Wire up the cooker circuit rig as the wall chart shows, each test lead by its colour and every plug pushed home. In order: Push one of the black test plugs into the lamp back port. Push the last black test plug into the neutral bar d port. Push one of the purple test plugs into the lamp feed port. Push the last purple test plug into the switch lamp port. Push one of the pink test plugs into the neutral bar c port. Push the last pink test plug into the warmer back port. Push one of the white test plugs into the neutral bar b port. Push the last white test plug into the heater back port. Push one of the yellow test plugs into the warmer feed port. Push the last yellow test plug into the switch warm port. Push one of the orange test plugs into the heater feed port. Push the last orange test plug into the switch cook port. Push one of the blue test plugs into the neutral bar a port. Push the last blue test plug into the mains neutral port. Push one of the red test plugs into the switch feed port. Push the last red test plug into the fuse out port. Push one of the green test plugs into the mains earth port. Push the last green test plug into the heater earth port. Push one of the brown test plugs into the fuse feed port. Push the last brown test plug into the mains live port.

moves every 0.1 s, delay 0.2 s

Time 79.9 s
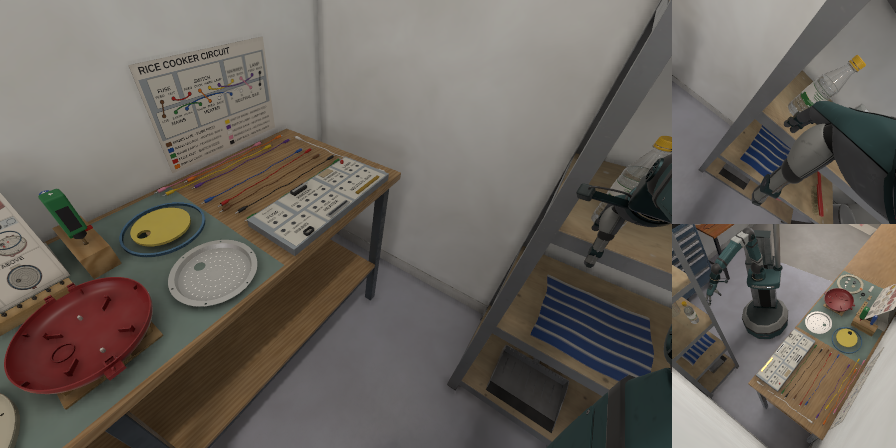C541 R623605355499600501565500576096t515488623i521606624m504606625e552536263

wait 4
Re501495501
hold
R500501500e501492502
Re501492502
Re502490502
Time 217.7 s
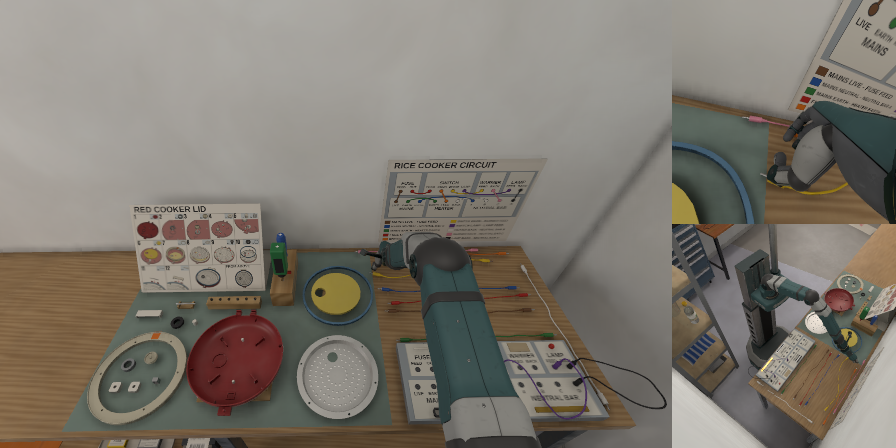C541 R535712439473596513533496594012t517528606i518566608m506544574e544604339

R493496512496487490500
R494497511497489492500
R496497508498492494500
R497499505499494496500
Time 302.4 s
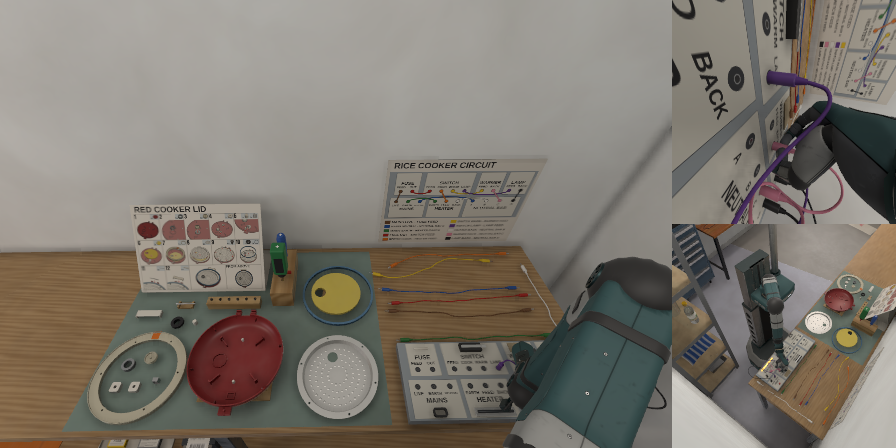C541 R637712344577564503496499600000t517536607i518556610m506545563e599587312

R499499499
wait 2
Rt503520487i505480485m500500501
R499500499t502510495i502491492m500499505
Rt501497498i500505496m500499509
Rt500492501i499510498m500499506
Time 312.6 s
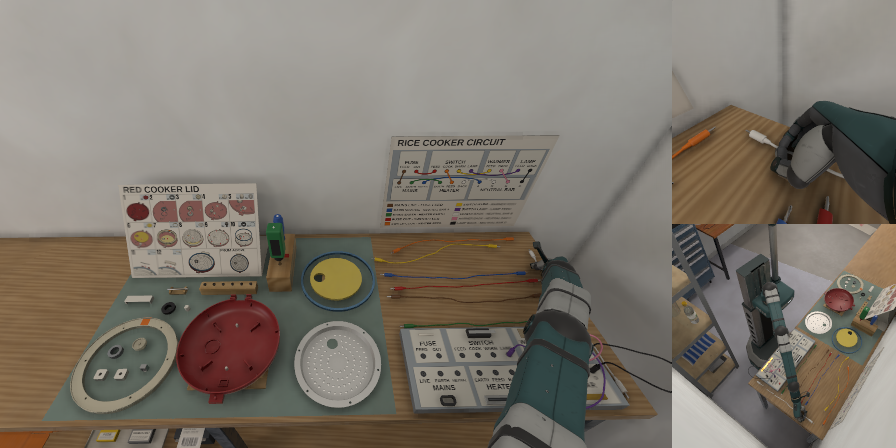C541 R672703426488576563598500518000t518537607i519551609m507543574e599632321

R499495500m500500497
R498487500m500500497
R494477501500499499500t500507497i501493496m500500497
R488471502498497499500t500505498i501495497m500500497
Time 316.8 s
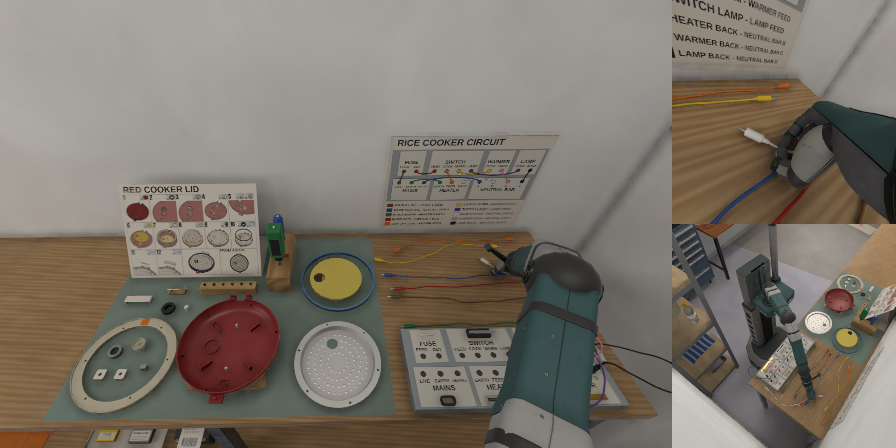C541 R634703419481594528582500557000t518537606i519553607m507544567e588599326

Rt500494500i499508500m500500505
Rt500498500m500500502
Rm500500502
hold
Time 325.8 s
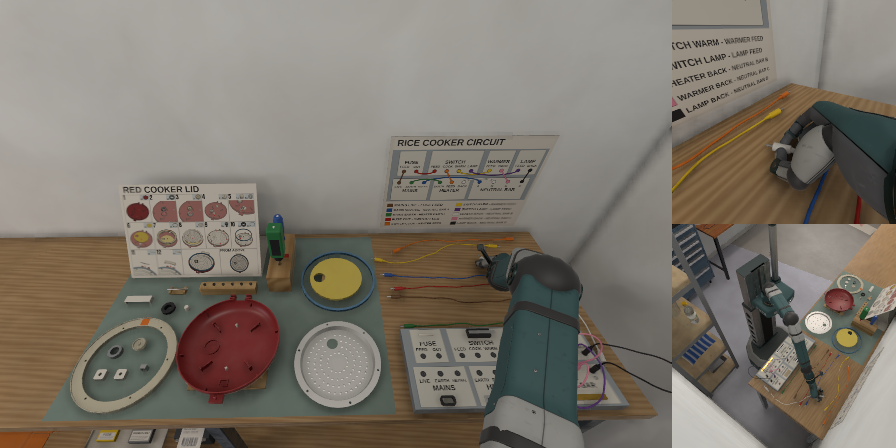C541 R627703430476572565594500534000t518535607i518556609m506545563e584604329

R499478499500498497500
R498461496501496493500
R496451493502494490500
R494445493502494488500
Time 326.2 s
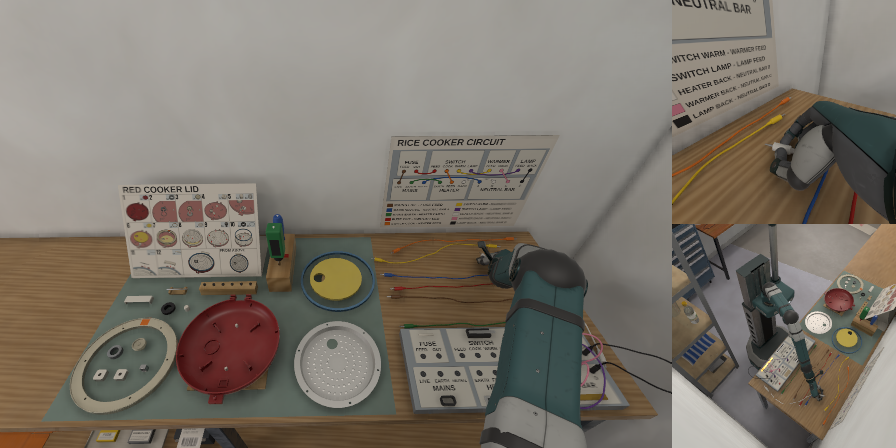C541 R626694429478573565593495536000t518535607i518556609m506545563e583596328

R493444493501493487500
R493444493501493487500
R494444493501494487500
R494444493501494487500
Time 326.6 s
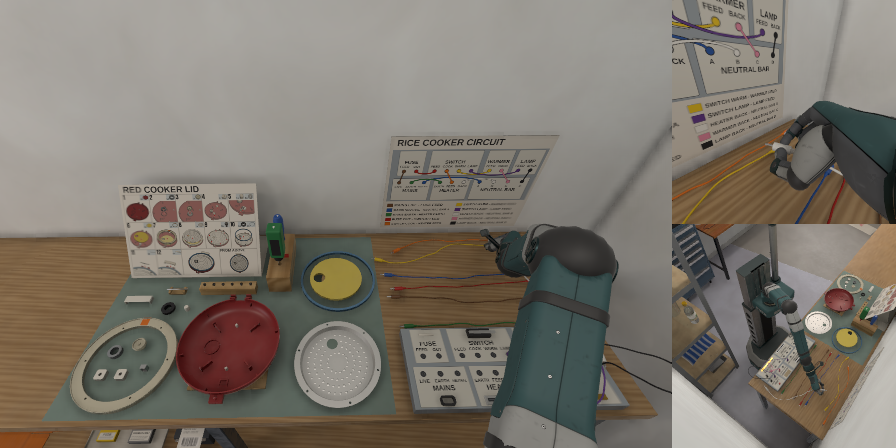C541 R624671426486575565587478544000t518535607i518556609m506545563e580578321

R493444493501494486500
R493444492501494486500
R494445492501495486500
R494445493501495486500
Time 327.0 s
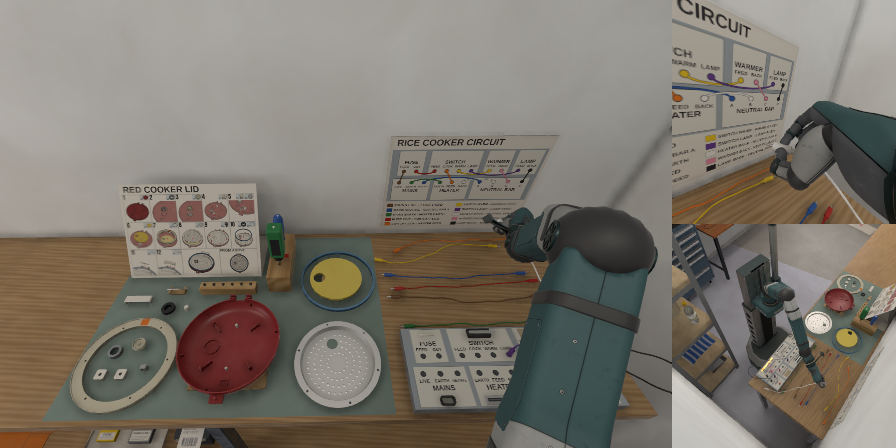C541 R622648422495575565577461551000t518535607i518556609m506545563e575564312

R493445493501495486500
R493444492501496486500
R493445492501496486500
R492447493501496485500
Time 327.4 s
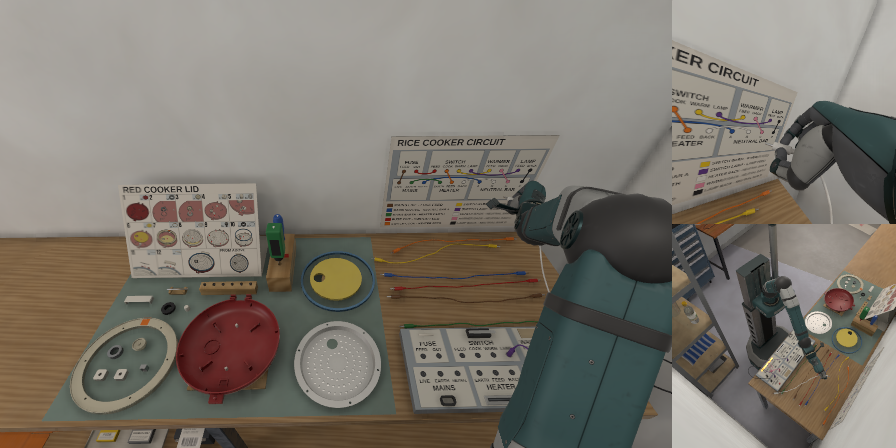C541 R620624419507574567563445555000t518535607i518556609m506545563e569553301

R490451494501495483500
R487460494501495482500
R485470495501495482500
R483480497501495481500
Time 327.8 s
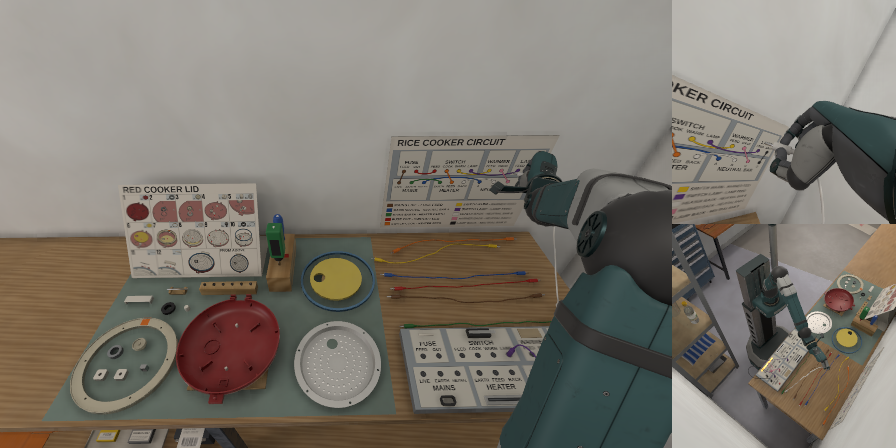C541 R617604416520570568545431557000t518535607i518556609m506545563e563545292

R482488499502496481500
R481494499502496481500
R480498500502496481500
R479500500502497482500
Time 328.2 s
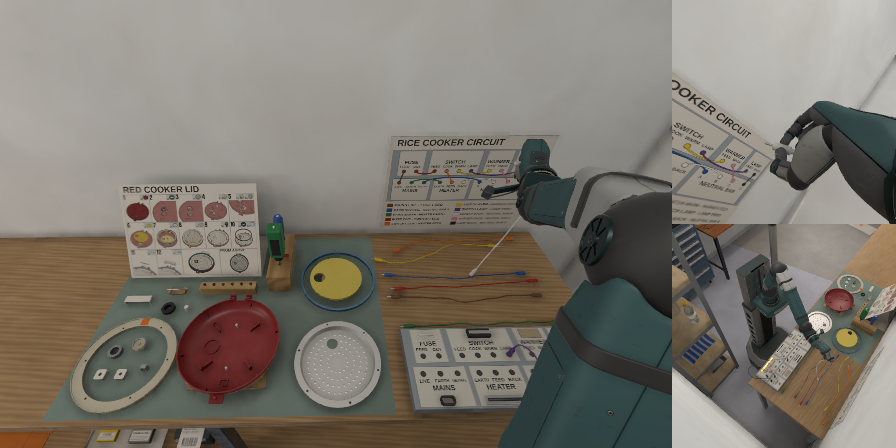C541 R610597415534561571520421558000t518535607i518556609m506545563e560543289

R479501500503497482500
R479501500503498481500
R479501500503498481500
R479501500504499481500
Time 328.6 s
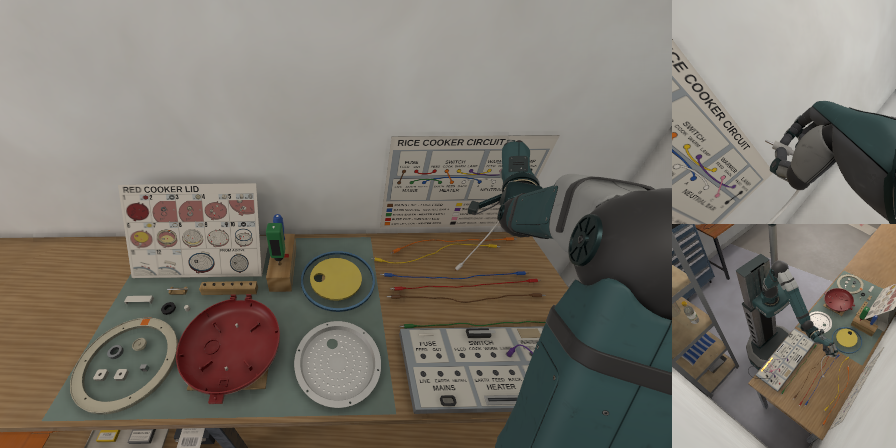C541 R602597415546548575496417555000t518536607i519555609m506545563e558544290

R479502500504499481500
R479502500504500481500
R479502500504500481500
R479501500505501482500
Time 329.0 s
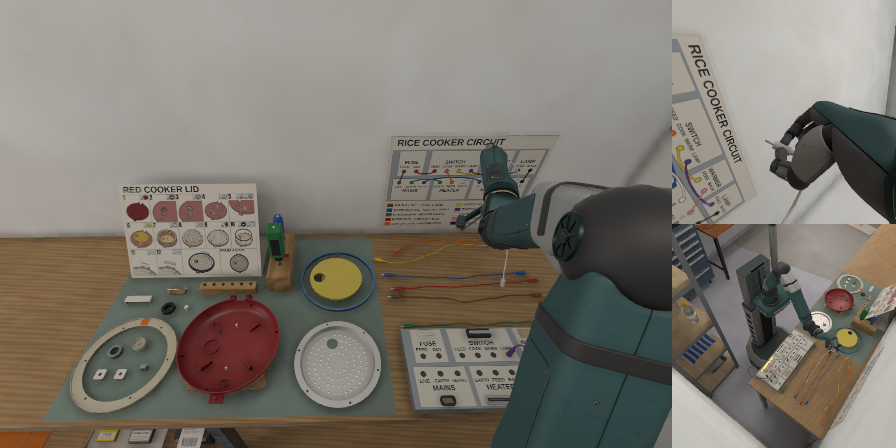C541 R594597415556529578472419551000t518536607i519555609m506545563e557545294

R480502500505501482500
R483504498505503482500
R490506494504504483500
R510512485501506489500
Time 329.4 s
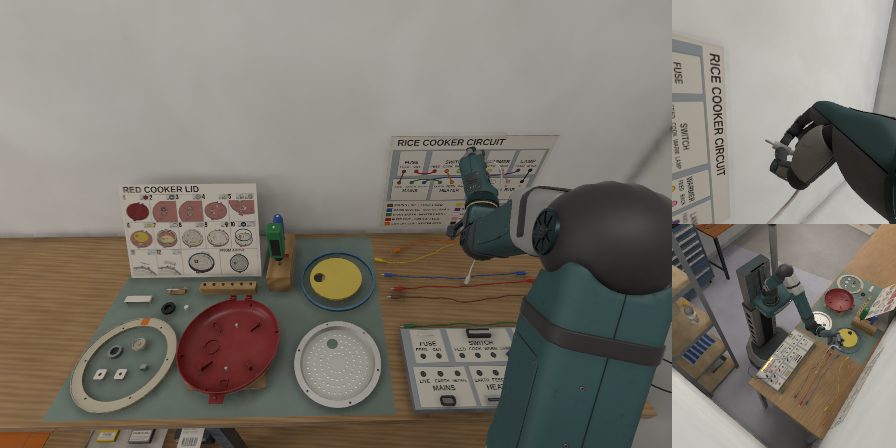C541 R587597414563508577452426547000t518536607i519555609m506545563e556548298

R531518477498508495500
R542521473496509499500
R544521473495510500500
R544521472494510500500
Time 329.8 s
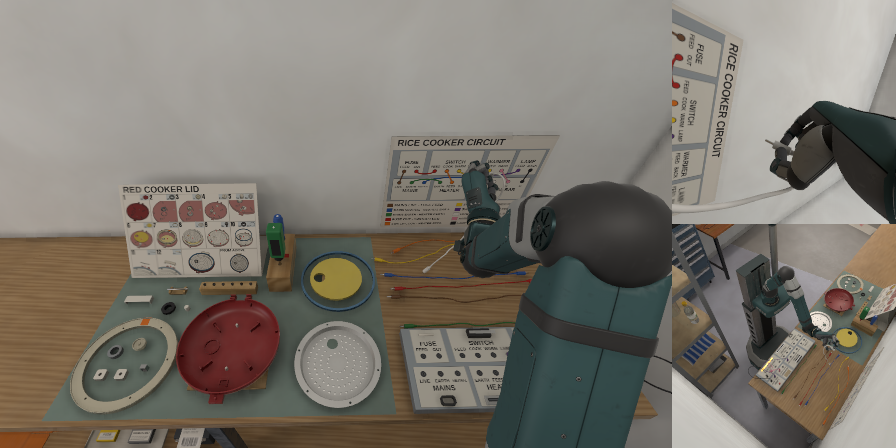C541 R596603406571503570450432553000t518536607i519555609m506545563e559549300

R544522471494510501500
R542524470493510501500
R539526468492510502500
R534529466490509503500
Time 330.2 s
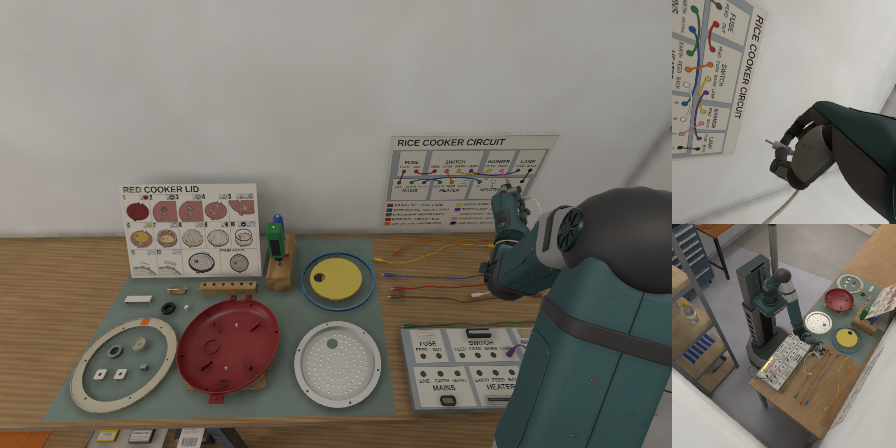C541 R613613394580509559459437565000t518536607i519555609m506545563e565549298

R529531464488509505500
R524533462487508506500
R520534461486508507500
R517535461485507508500
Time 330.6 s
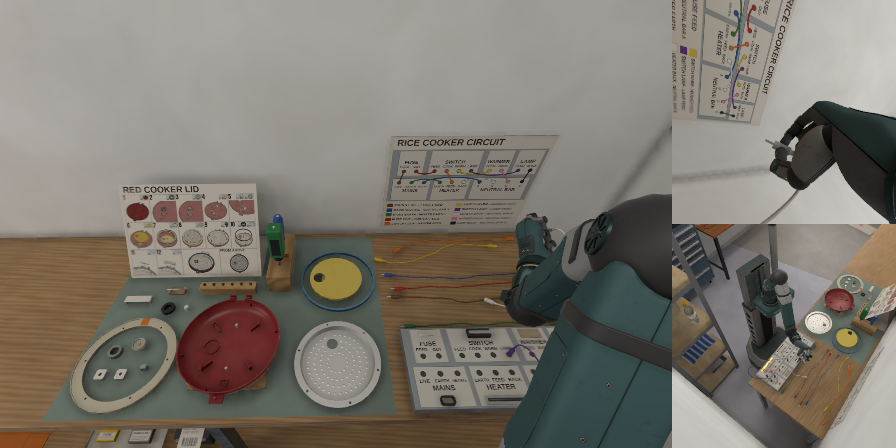C541 R625626379586522547471446579000t518536607i519555609m506545563e569548295

R516535461485507508500
R515535461485507507500
R514535460484507507500
R512535458483506505500
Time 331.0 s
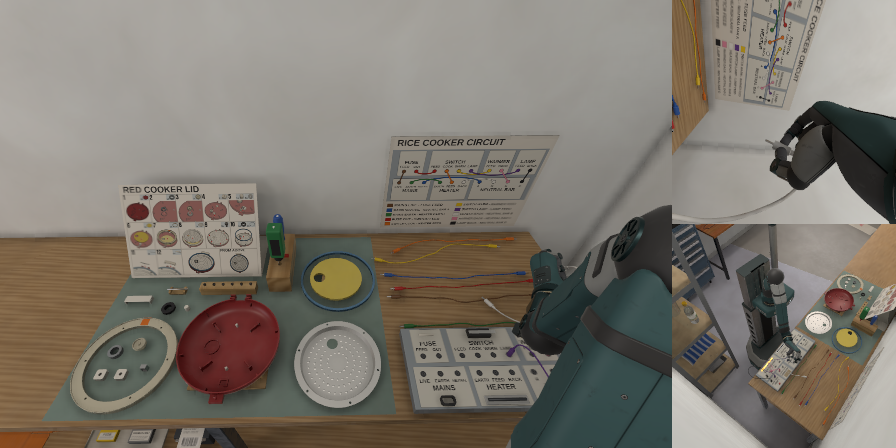C541 R631642362586540532484462591000t518536607i519555609m506545563e572547291

R510533457483506504500
R507533457482504502500
R505533459482503501500
R504536467486502501500
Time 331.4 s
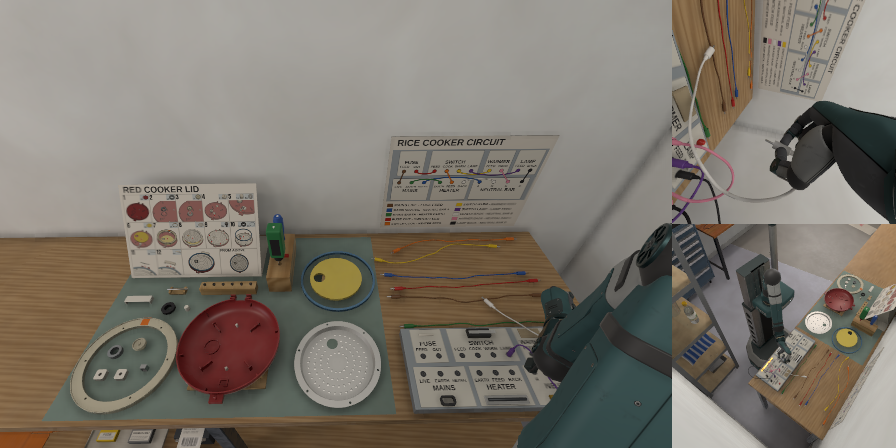C541 R635657344586550514493485599000t518536607i519555609m506545563e576547288

R503538477491502501500
R502538488495501501500
R502535495
R501522498
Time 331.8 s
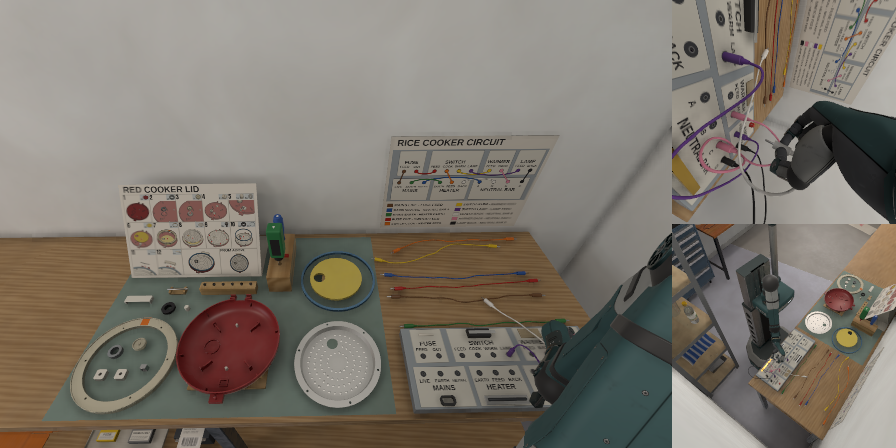C541 R636672334585552505495499600000t518536607i519555609m506545563e584554293

hold
hold
hold
hold
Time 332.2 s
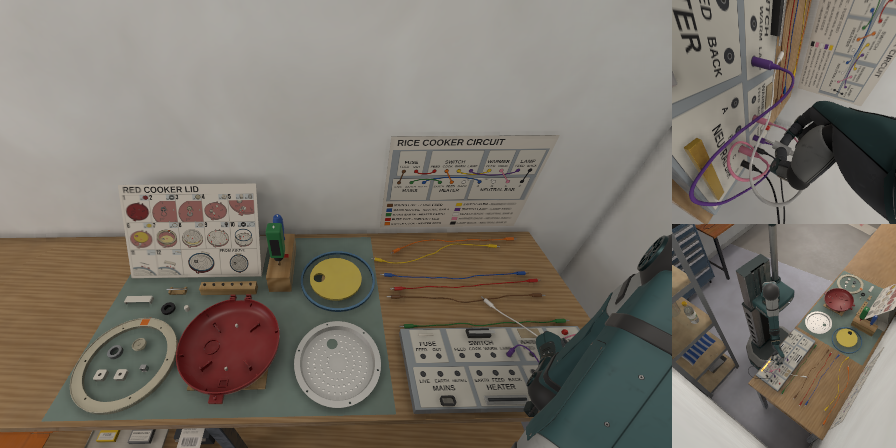C541 R636678334585552504495500600000t518536607i519555609m506545563e588559297

R500507501
R500512500
R500510500
hold
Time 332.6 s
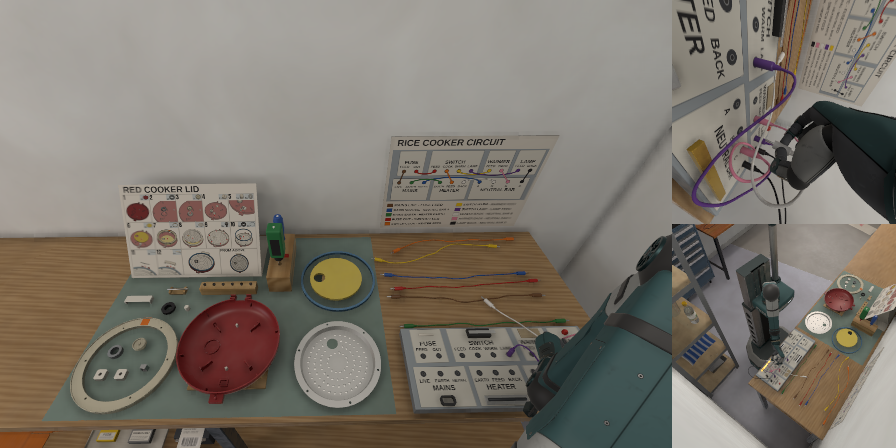C541 R636680334585552504495500600000t518536607i519555609m506545563e590561298

hold
R500500500
hold
hold
hold
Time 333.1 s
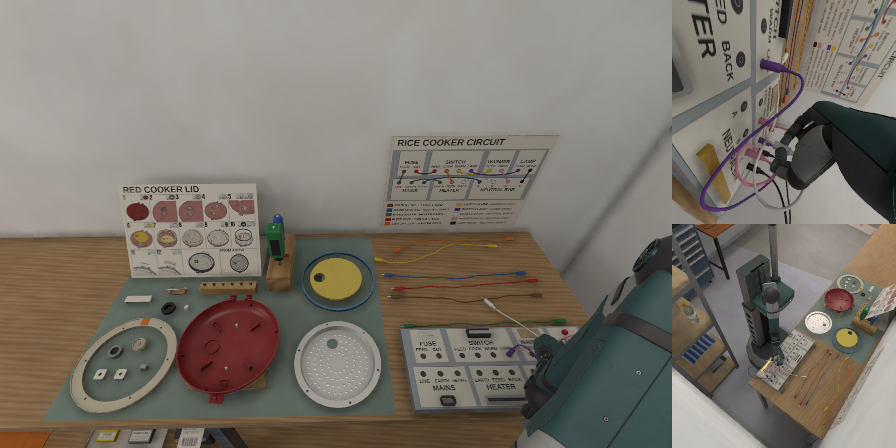C541 R636681334585552504495500600000t518536607i519555609m506545563e590562299

R500505500500499496500
R499511500500497493500
R499514501501497491500
R499514500501497490500
R499511500501498492500
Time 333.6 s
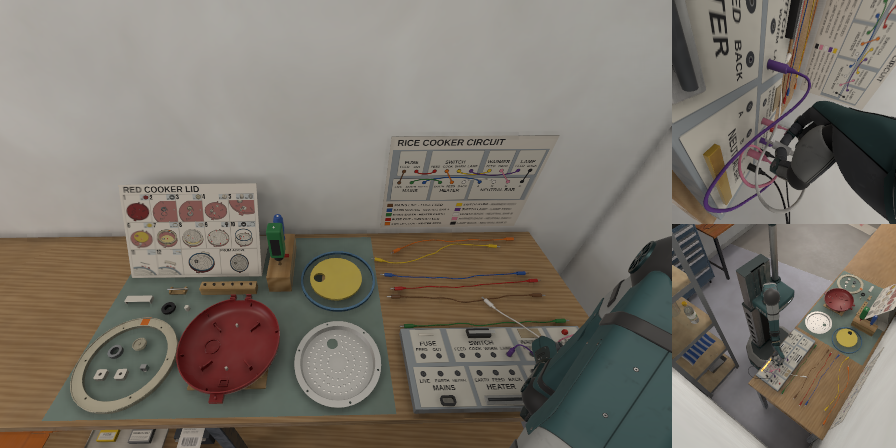C541 R636684334588547506493500600000t518536607i519555609m506545563e594569303

R500507500500499495500
R500504500
R500503500500500499500
R500503500
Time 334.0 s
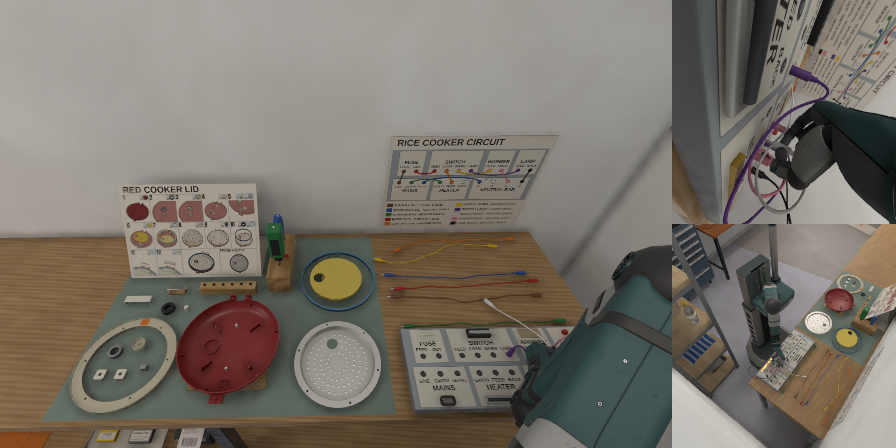C541 R636688334592538509490500600000t518536607i519555609m506545563e597576306

R499502499
hold
R498501498
hold
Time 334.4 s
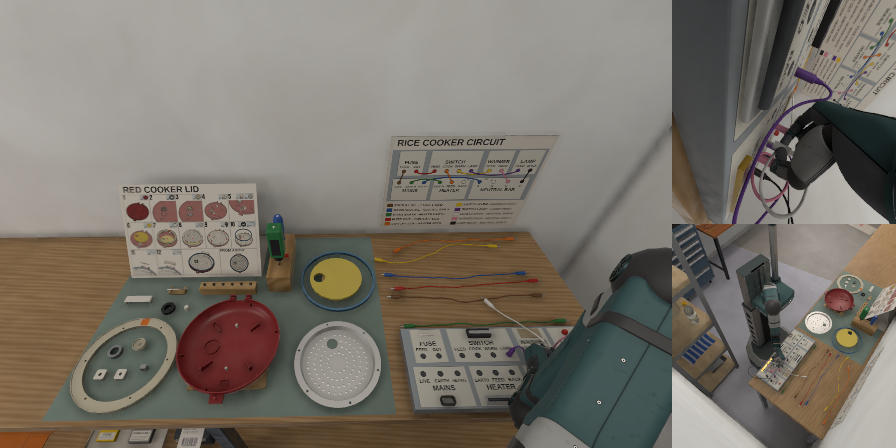C541 R636688334592538509490500600000t518536607i519555609m506545563e598577307

R498501499
R498501499
R498501499
R499501499
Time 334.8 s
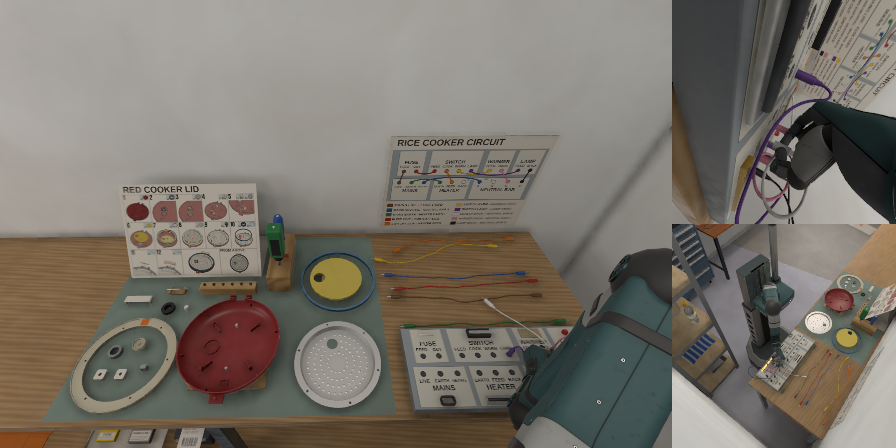C541 R635689333592538509490500600000t518536607i519555609m506545563e598577307

R500502500
R501502500
R501502501
hold
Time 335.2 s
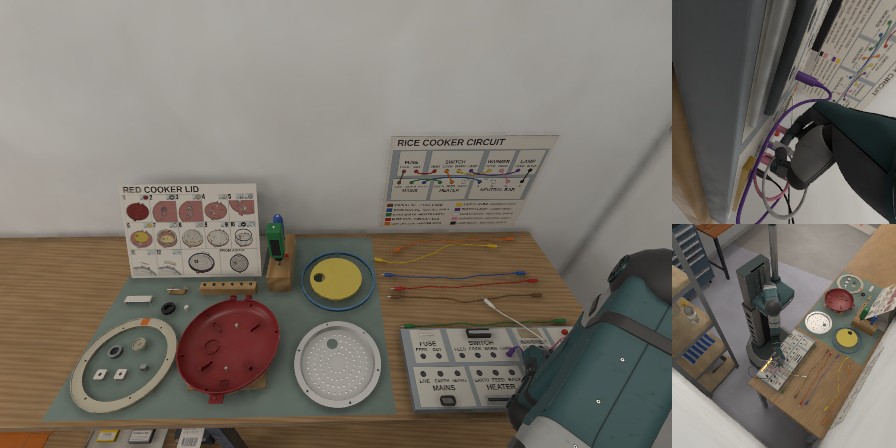C541 R635689333592538509490500600000t518536607i518555609m506545563e598578307

R501501500
hold
hold
hold
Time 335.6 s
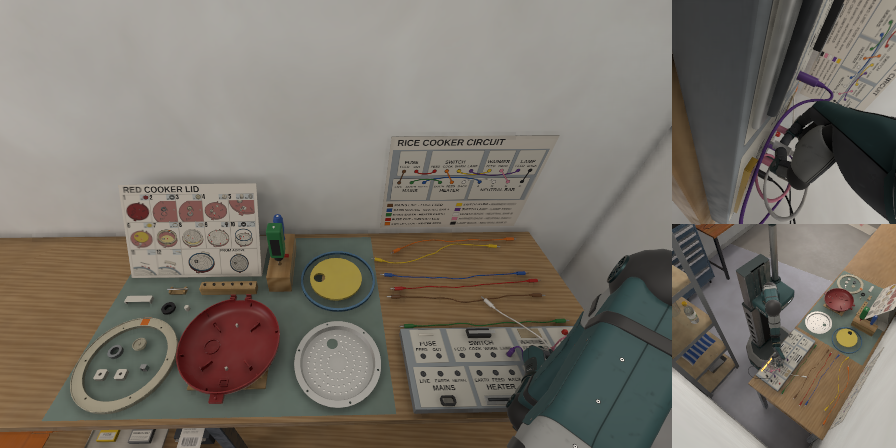C541 R635690333592538509490500600000t518536607i518555609m506545563e598578307

R501502500500501502500
R501502500500501505500
R501501500499502508500
R501500500499503511500
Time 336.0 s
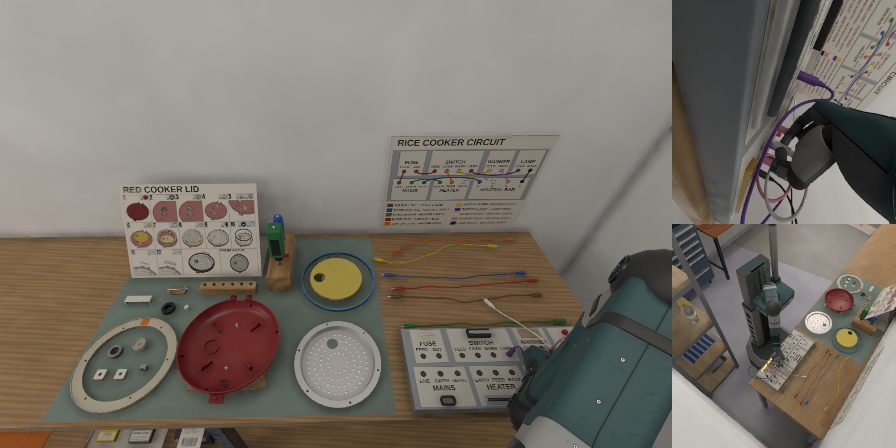C541 R635690333591541508491500600000t518536607i519555609m506545563e598577307

R500500500499504512500
R499499500500504512500
R499499500500505512500
R498500499499504512500t502521485i505479484
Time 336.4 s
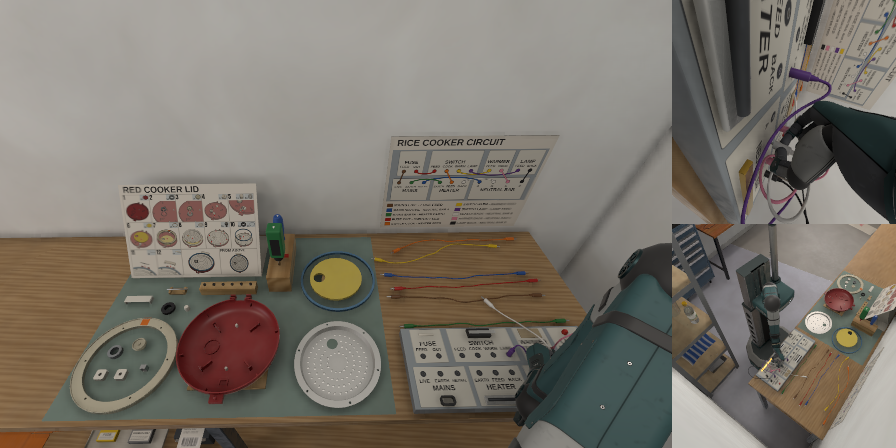C541 R635691333583555503497499600000t518536607i518556609m506545563e595570303

R497503499499503508500
R497506499
R497508499
R498510499
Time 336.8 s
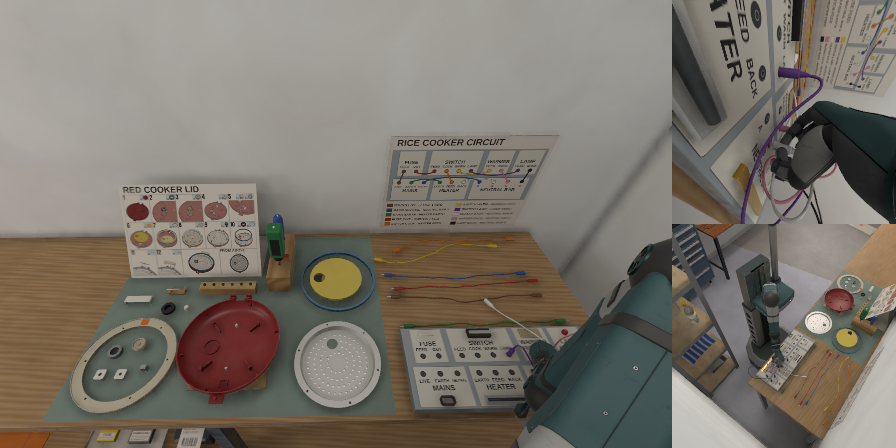C541 R635691333577564500501499600000t517536607i518556610m506545563e594567301

R498510499
R498509499
R498505499
R499504499
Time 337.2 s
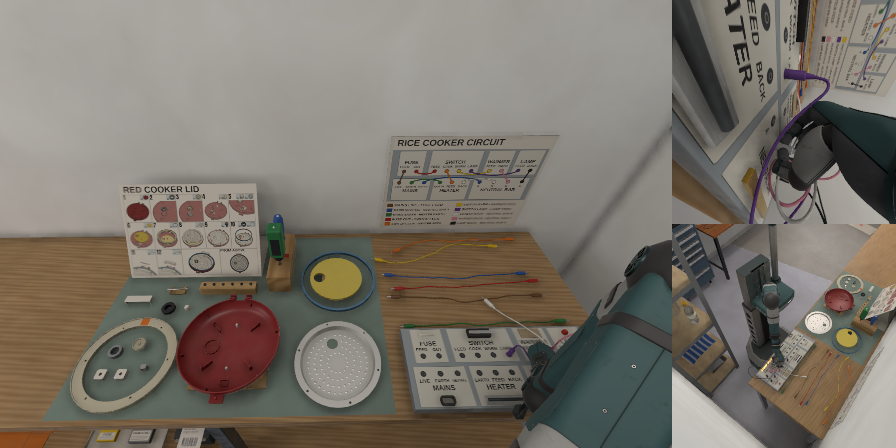C541 R635693333577564500501499600000t516536606i518556610m506545563e595569302

R499502499
R499501499
R499500500
R499499500
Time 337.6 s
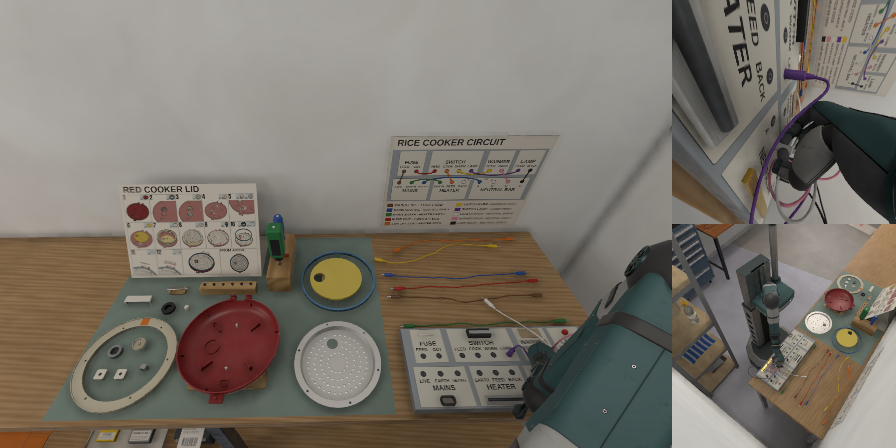C541 R635693333577564499501500600000t516536606i518556610m506545563e594568302

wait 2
Rt502511494i503488493
R499500500t499500500i500499500
R499501500t500498500i500502500
Rt500496500i500504500
Rt500491500i499512499m500499503
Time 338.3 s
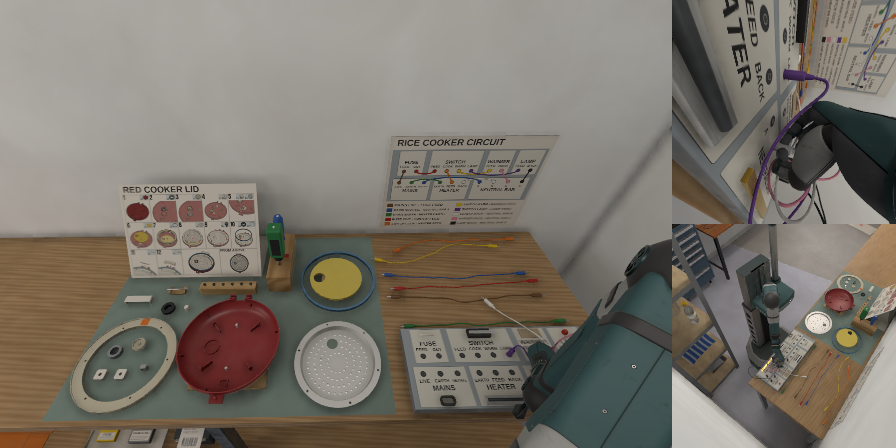C541 R635693333577564499501500600001t516535607i518557610m506545563e594568302

R499499500t501490501i499511498m500499506
R492495500500499500500t501495500i499506498m500498507
R485489500500497500500t501500500i500500499m500499507
R485478501500497500500m500500505
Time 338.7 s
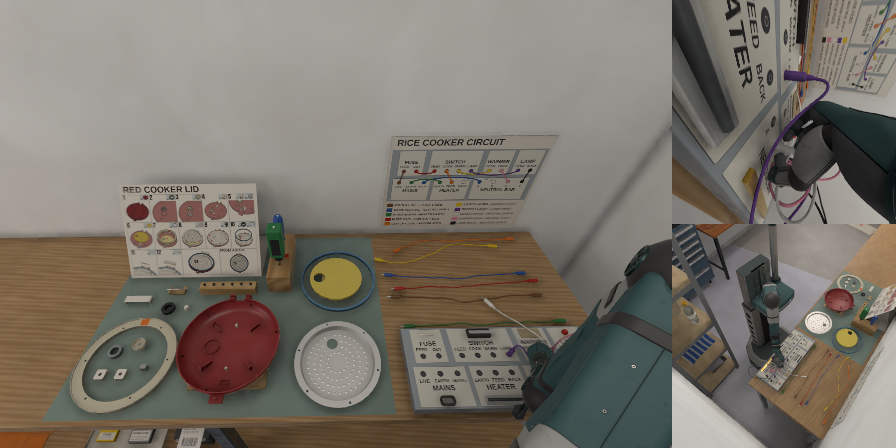C541 R633693333576564500500500600015t517526607i517568608m506544569e593567302

R489468501500498500500
R496460502
R501456503m500500501
R503453504501501501500
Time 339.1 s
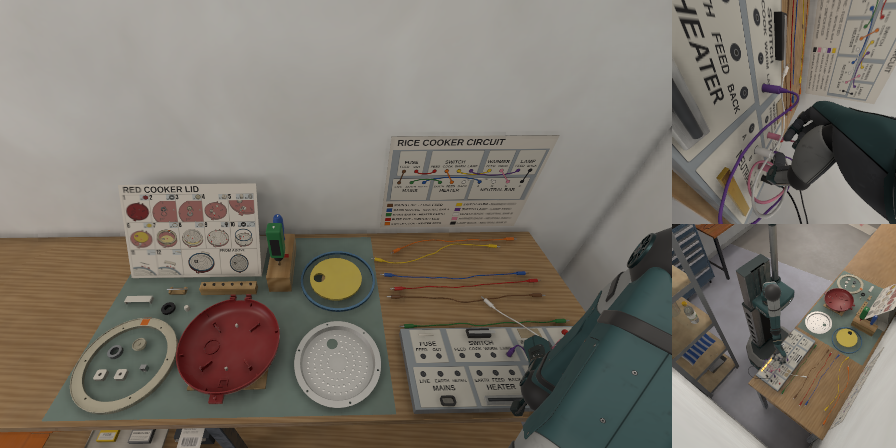C541 R629680334577564502497500600013t517528607i517567608m506544573e584556296

R502454505502502503500
R499460508505504507500
R496470510508506511500
R494484511509508513500
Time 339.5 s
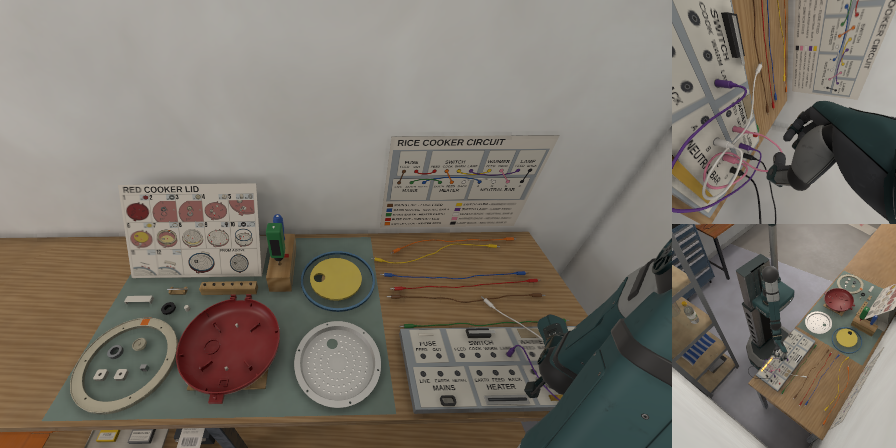C541 R629662336573568503500496600012t517528607i517567608m506543574e570543281

R492495511510508514500
R492500512510509514500
R492501512510509514500
R491501511510509514500
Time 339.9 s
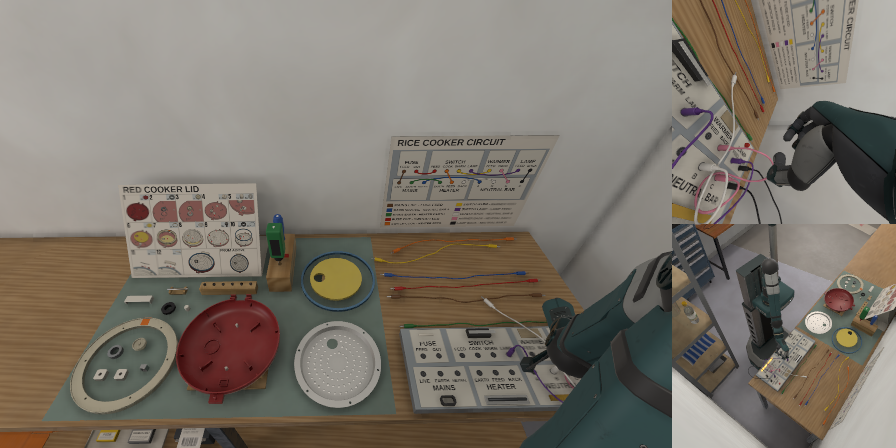C541 R626658341559580505514484598012t517528607i517567608m506543574e566541278

R491501510510509514500
R491500511510509513500
R491501511509509514500
R491501511509509514500
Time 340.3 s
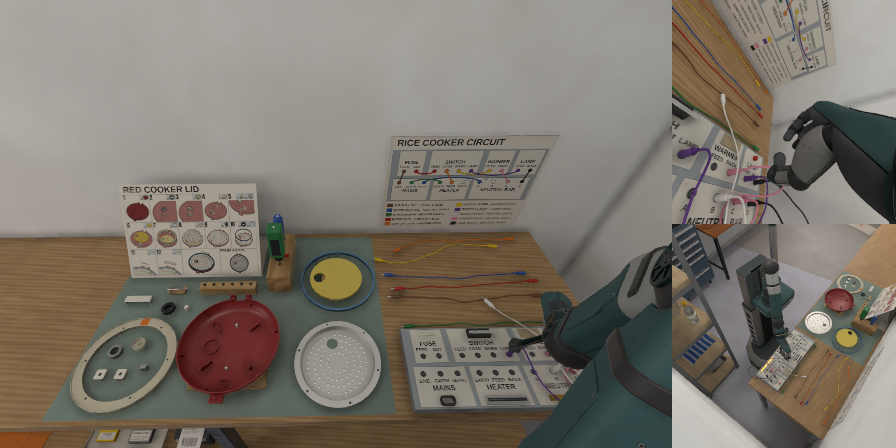C541 R622659345543589511531474592012t517528607i517567608m506543574e566541279

R491501511509509514500
R491501510509510514500
R491502510509510514500
R491501510509510514500
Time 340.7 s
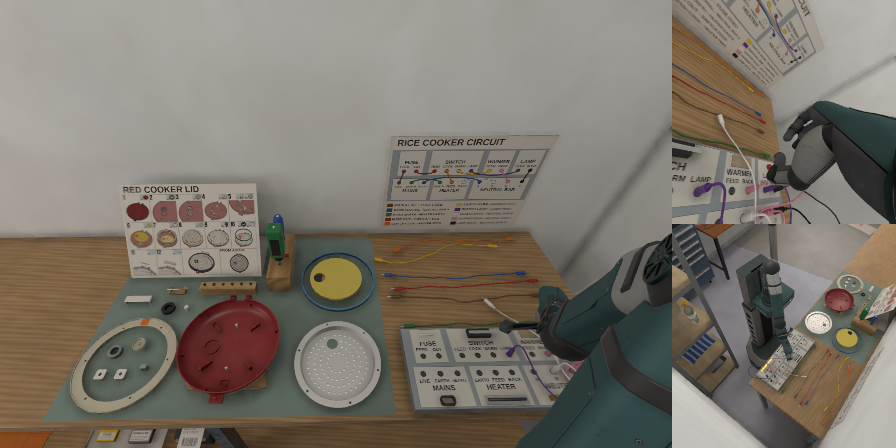C541 R618660350526595518549471582012t517528607i517567608m506543574e566541280

R492501511508510514500
R492501511508510514500
R491502510508510514500
R490504510508510514500
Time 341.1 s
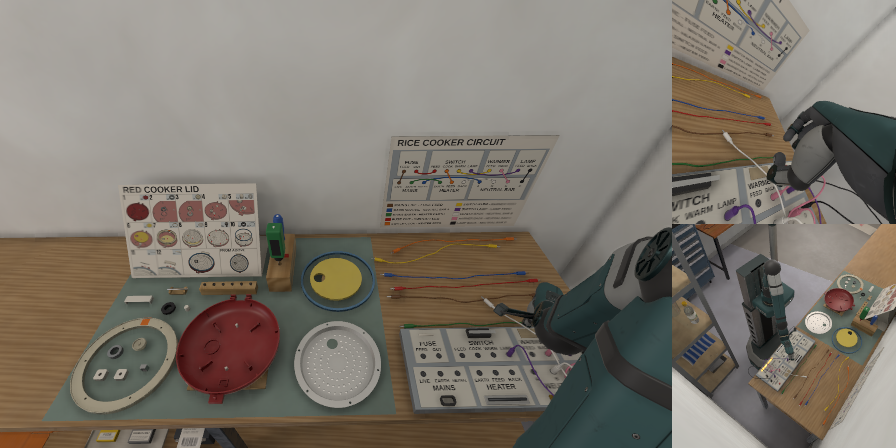C541 R614660354510596527566474571012t517528607i517567608m506543574e566542282

R491506510508510514500
R491512510508510514500
R491520511508510514500
R492531511507510514500
